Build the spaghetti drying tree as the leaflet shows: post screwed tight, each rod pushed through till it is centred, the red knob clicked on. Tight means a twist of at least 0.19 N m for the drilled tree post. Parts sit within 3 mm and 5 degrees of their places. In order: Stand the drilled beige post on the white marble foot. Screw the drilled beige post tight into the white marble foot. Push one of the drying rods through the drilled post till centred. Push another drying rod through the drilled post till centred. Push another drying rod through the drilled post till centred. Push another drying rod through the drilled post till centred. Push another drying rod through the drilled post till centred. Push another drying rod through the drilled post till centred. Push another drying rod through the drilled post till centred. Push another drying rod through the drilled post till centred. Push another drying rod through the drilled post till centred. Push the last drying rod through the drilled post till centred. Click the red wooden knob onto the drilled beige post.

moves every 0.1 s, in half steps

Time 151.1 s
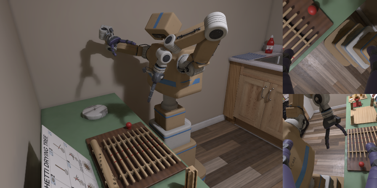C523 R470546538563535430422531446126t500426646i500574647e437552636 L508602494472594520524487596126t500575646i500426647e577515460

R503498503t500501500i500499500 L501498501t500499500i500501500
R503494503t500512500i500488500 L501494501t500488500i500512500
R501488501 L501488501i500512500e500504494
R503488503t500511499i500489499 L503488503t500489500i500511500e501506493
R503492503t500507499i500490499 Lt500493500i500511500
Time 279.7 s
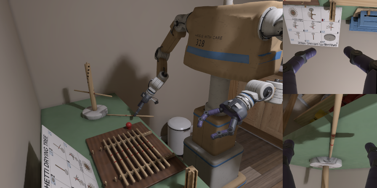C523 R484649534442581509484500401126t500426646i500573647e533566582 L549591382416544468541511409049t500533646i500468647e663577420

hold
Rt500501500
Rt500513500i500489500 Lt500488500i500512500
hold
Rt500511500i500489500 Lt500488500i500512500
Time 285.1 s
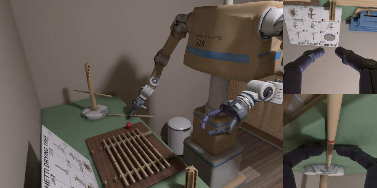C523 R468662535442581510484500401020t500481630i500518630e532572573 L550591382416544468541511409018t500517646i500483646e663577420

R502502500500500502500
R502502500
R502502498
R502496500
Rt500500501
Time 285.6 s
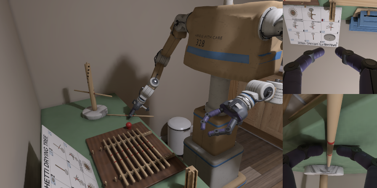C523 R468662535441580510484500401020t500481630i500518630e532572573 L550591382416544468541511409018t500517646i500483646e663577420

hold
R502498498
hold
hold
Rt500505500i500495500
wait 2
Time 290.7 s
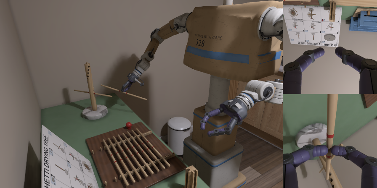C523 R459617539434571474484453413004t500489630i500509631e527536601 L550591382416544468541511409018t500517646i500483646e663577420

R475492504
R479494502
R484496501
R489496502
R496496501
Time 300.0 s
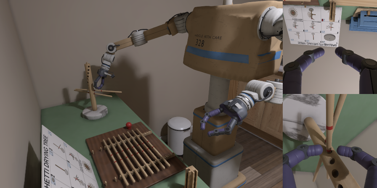C523 R416613549460583462483453413022t500480630i500519631e494534564 L549591382416544468541511409018t500517646i500483646e663576420

R524476513494504509500
R524468523495508515500
R535472521492512523500
R546474515489516528500
R551472511484516532500
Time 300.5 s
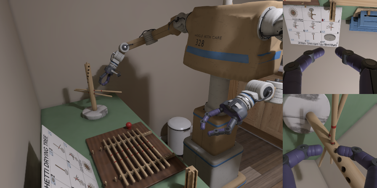C523 R424607554442572463483445418022t500480630i500519631e513537591 L550591382416544468541511409018t500517646i500483646e664576419

R548474505483514527500
R531484499489508516500
R513494498495502507500
hold
hold
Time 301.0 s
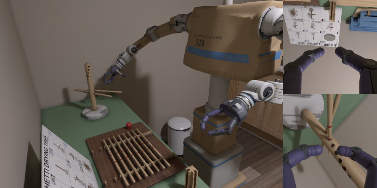C523 R428605554433564462485438423022t500480630i500519631e521531599 L549591382416544468541511409018t500517646i500483646e663576419

hold
hold
hold
R504498499
hold
hold
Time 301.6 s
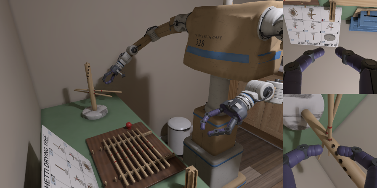C523 R428605554433564462486438423022t500480630i500519631e521531599 L550591382416544468541511409018t500517646i500483646e663576419

R504496501
hold
Rt500497503i500504503
Rt500487511i500517513
Rt500466517i500538517
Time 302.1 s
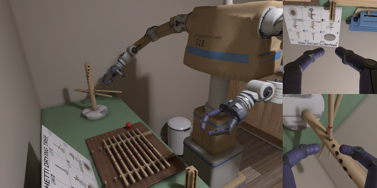C523 R428605554433564462486438423038t500473638i500528639e521531599 L550591382416544468541511409018t500517646i500483646e663576419

Rt500454513i500548512
Ri500535505
Rt500476498i500522498
Ri500509498
hold
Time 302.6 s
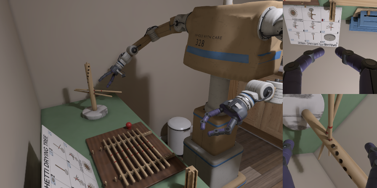C523 R428605554433564462486438423126t500427646i500573647e521531599 L550591382416544468541511409018t500517646i500483646e663576419

Rt500498500
Ri500501500
Rt500507501i500492500
Rt500513500i500487500
hold
Rt500509499i500489499
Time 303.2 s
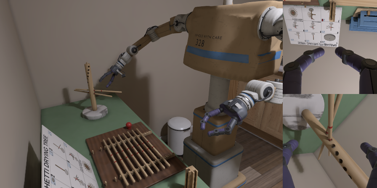C523 R428605554433564462486438423109t500437646i500562647e521531599 L550591382416544468541511409018t500517646i500483646e663576419

Rt500506500i500488500
Rt500505500i500488500
Rt500506500i500487500
Rt500507500i500488500
Rt500508500i500488500
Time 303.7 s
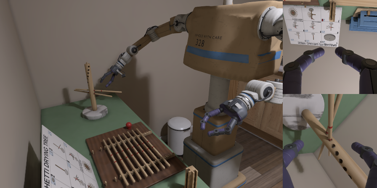C523 R428605554433564462486438423082t500446646i500545646e521531599 L550591382416544468541511409018t500517646i500483646e663576419

Rt500508500i500488500
Rt500508500i500488500
Rt500508500i500488500
Rt500508500i500488500
Rt500510500i500488500
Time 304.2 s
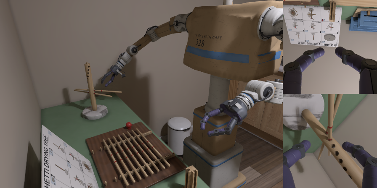C523 R428605554433564462486438423053t500459646i500528647e521531599 L550591382416544468541511409018t500517646i500483646e663576419

Rt500512500i500489500
Rt500512500i500495500
Rt500512500i500496500
Rt500513500
Rt500502499i500494499
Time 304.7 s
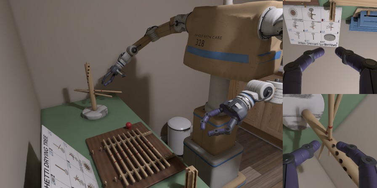C523 R428605554433564462486438423025t500476646i500518647e521531599 L550591382416544468541511409018t500517646i500483646e663576419

Rt500504498i500490497
Rt500502499i500498499
Rt500507499i500496499
Rt500507499i500496499
Rt500498501i500503501
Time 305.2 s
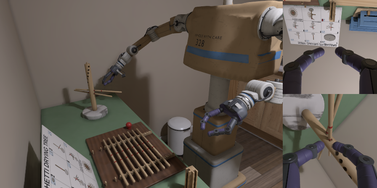C523 R428605554433564462486438423011t500484645i500511645e521531599 L550591382416544468541511409018t500517646i500483646e663576419

Rt500498502i500506502
hold
hold
R502496498
hold
R502496498
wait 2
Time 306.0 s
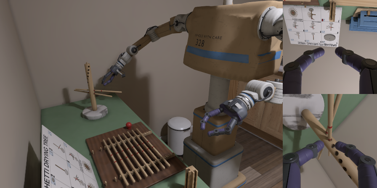C523 R428605554433564462486438423019t500481647i500517647e521531599 L550591382416544468541511409018t500517646i500483646e663576419

R501516484501502504500
R499534469501502506500
R498538467501502506500t500500499
R497530473501502506500
R498526479
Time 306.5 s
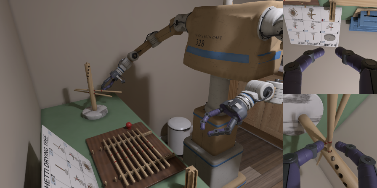C523 R427613548430561463487438423019t500482646i500517647e521541595 L549591382416544468541511409018t500517646i500483646e663576419

R497518483
R500508490
hold
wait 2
Rt500504500i500495500
hold
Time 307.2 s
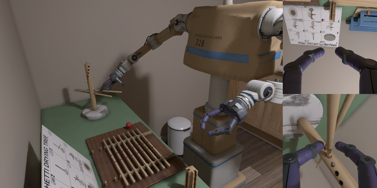C523 R427616546430561463487438423018t500482646i500516647e520545593 L550591382416544468541511409018t500517646i500483646e663576420

Rt500504500i500495500
Rt500504501i500495500
Rt500504501i500495500
Rt500505500i500495500
Rt500503499i500495498
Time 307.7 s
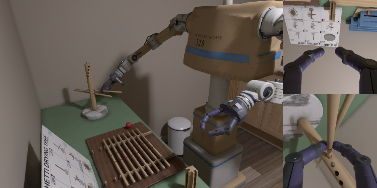C523 R427615546430561463487438423007t500488647i500511648e520544593 L550591382416544468541511409018t500517646i500483646e663576420

Rt500506496i500489494
Rt500510495i500482491
Rt500512494i500482491
hold
hold
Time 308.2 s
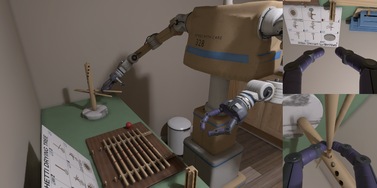C523 R426616546430561463487438423004t500488646i500509646e520545593 L549591382416544468541511409018t500517646i500483646e663576420

R502492500501500496500
R502490502499498492500
hold
R502494500
hold
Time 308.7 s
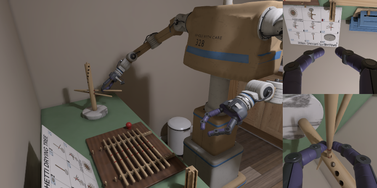C523 R426615547432563462486438423004t500488646i500509646e520543593 L549591382416544468541511409018t500517646i500483646e663576420

hold
hold
R498496500
R494496501
R494496501
R494496501
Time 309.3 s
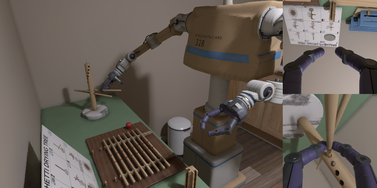C523 R425615547432563462486438423004t500488646i500509646e519544592 L550591382416544468541511409018t500517646i500483646e663576420

R492496501
R492496501
R492496501
R493496503
R494496501
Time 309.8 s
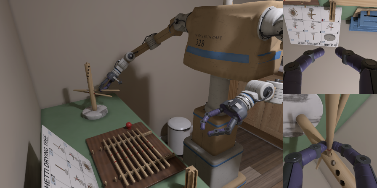C523 R422615547432563462486438423004t500488646i500509646e517545590 L550591382416544468541511409018t500517646i500483646e663576420

R492494501
R492494501
R492496501500500498500
R492496501
R491496503
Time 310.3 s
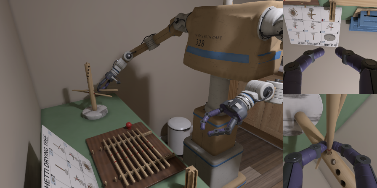C523 R419615548433564462485439423004t500488646i500509646e515545588 L550591382416544468541511409018t500517646i500483646e663576420

R493496503
R494496501
R492494501
R492496501
R494496501
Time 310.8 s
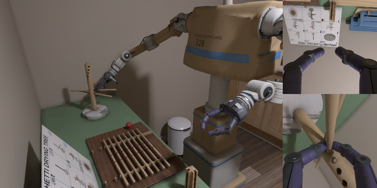C523 R417615548433564462485438423004t500488646i500509646e514546586 L550591382416544468541511409018t500517646i500483646e663576420

R494496501
R496496501
hold
hold
hold
Rt500506498i500492497
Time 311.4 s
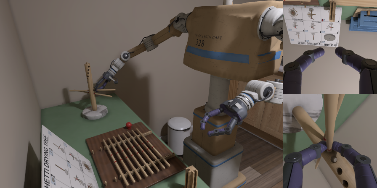C523 R415615549433564462485439423004t500488646i500509646e513546585 L550591382416544468541511409018t500517646i500483646e663576420

Rt500501500i500499500
Rt500498500i500502500
Rt500496500i500504500
Rt500494499i500507499
Ri500507500
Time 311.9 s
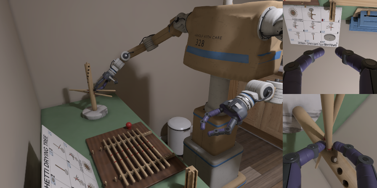C523 R415615549433564462485439423015t500483646i500514646e513546585 L550591382416544468541511409018t500517646i500483646e663576420

Rt500498500i500504500
hold
R506488503
R510476514
R518460526
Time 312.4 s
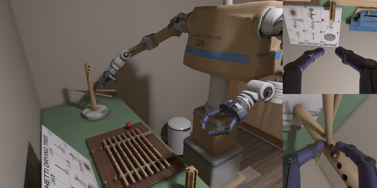C523 R416612551433564462485439423019t500482646i500517646e514545587 L549591382416544468541511409018t500517646i500483646e663576420

R526448533
R525454529
R516474515
hold
hold
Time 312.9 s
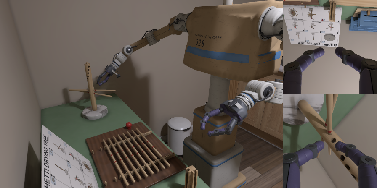C523 R419605555433564462485439423019t500482646i500517646e517537594 L550591382416544468541511409018t500517646i500483646e663576419

R502496498
R499504494500498500500
R491522484500496502500
R486534477500496500500
R486530477500496500500
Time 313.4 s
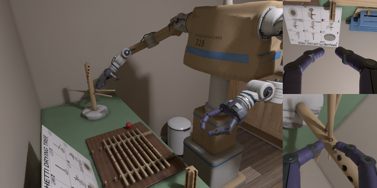C523 R417611552434564461487438422019t500482646i500517646e515542589 L550591382416544468541511409018t500517646i500483646e663576419

R492522478
R495518483
R500512488
hold
R502498498
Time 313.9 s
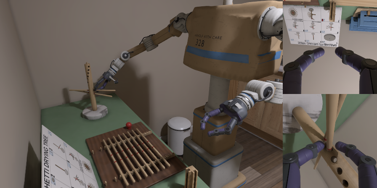C523 R415615549434564460488438422019t500482646i500517646e513546585 L550591382416544468541511409018t500517646i500483646e663576420

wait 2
Rt500504500i500496500
hold
Rt500504500i500496500
Rt500504500i500496500
Rt500504500i500496500
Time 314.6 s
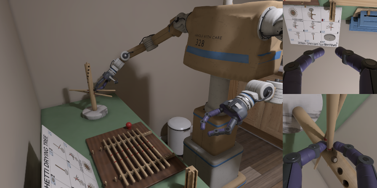C523 R415615549434564460488438422010t500487646i500513646e512546584 L550591382416544468541511409018t500517646i500483646e663576420

Rt500504500i500496500
Rt500501499i500498499
Rt500504498i500493497
Rt500508496i500487494
Rt500509496i500486494
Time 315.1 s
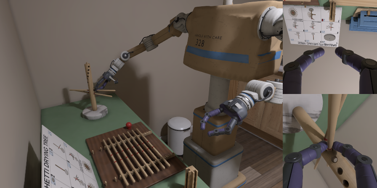C523 R415615549434564460488438422006t500489646i500511646e512546584 L550591382416544468541511409018t500517646i500483646e663576420

Rt500509496
hold
hold
R502496500
R500496500
R500496500
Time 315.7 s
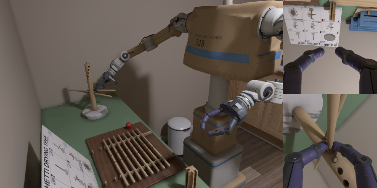C523 R415615549434564460488438422005t500489645i500510646e512546584 L550591382416544468541511409018t500517646i500483646e663576420

hold
hold
Rt500507497i500490496
Rt500502499i500497499
Rt500499500i500501500
Rt500497500i500503500
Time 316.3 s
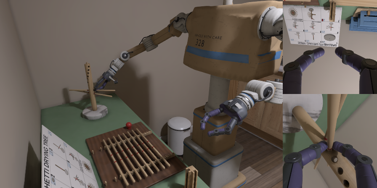C523 R415615549434564460488438422008t500488645i500512646e512546584 L550591382416544468541511409018t500517646i500483646e663576420

Rt500495500i500504500
hold
Ri500503500
Ri500502500
R504494501t500499500i500502500
R506482509
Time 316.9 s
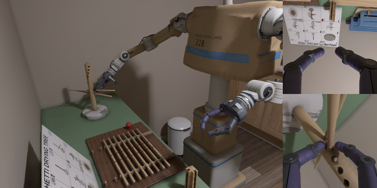C523 R415614550434564460488438422017t500483645i500516646e512546584 L549591382416544468541511409018t500517646i500483646e663576420

R513468519
R521454530
R526450533
R520464522
hold
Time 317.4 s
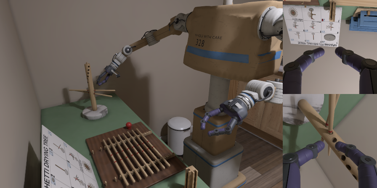C523 R419605556434564460488439422018t500483645i500517646e516538593 L550591382416544468541511409018t500517646i500483646e663576420

R504494499
R502496498
R505494497500498500500
R519484475506486499500
R533472451514474499500
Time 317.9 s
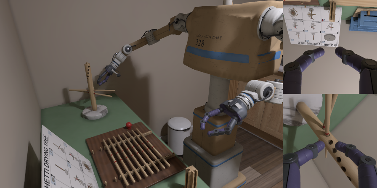C523 R421604553437565458492441420018t500483645i500517646e516537593 L549591382416544468541511409018t500517646i500483646e663576419

R540472438518466499500
R542480438518466501500
R541484440518466501500
R543490443516466501500
R541492442516464503500
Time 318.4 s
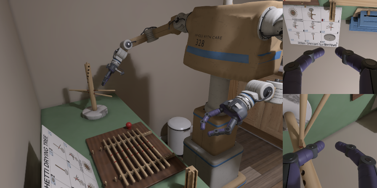C523 R432600537450572452519455413018t500483645i500517646e515533594 L550591382416544468541511409018t500517646i500483646e663576420

R543494443518464503500
R543498445517466505500
R543500445517466507500
R544502447515466507500
R542502449515466507500
